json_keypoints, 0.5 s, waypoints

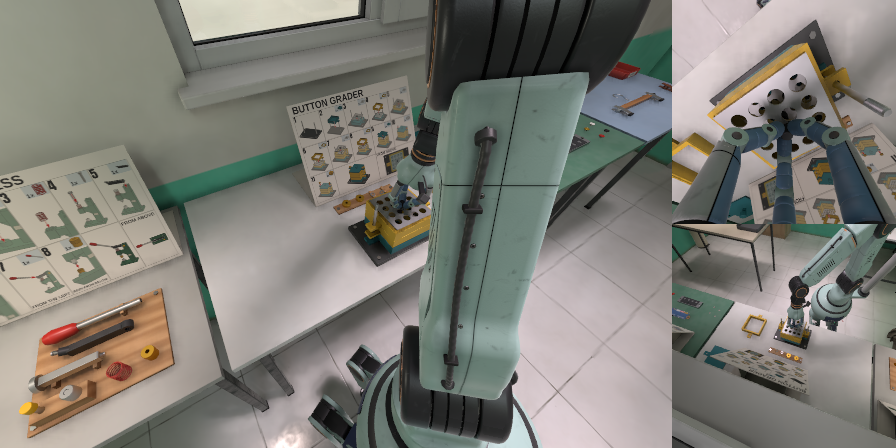R 207 -347 125, 11 0 -99, 99 10 11, 6, tips 0 -8 145, 11 7 146, -10 7 146. Base. Camera 26 151 631, 41 -50 -77, -77 -63 0
{"arm": {"points": [193.0, -346.8, 244.1, 193.7, -347.9, 123.4, 219.6, -345.3, 126.3], "thumb": [0.0, -8.0, 145.3], "index": [11.1, 7.2, 145.8], "middle": [-10.2, 6.5, 145.9]}, "base": [0.0, 0.0, 0.000]}

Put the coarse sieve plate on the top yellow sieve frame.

{"arm": {"points": [191.0, -342.9, 238.8, 181.2, -349.6, 116.6, 232.6, -344.3, 123.3], "thumb": [0.0, 16.9, 127.3], "index": [-24.8, -11.1, 113.7], "middle": [25.7, -12.6, 112.9]}}
